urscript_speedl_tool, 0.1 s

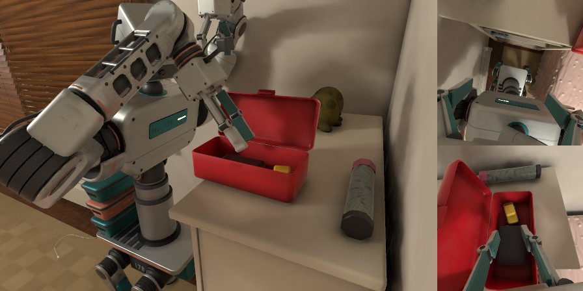R 40 198 520, 53 83 -20, -35 0 -94, 48. L -8 63 888, 0 100 0, -49 0 -87, 144. Camera 635, -2 38 92, 100 5 0

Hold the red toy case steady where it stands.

speedl(in_tool([-0.181, -0.031, -0.105, -0.16, 0.09, 0.22]), a=5) # right
rq_move(170) # right
speedl(in_tool([0.000, 0.000, 0.000, 0.00, 0.00, 0.00]), a=5) # left
rq_move(0) # left
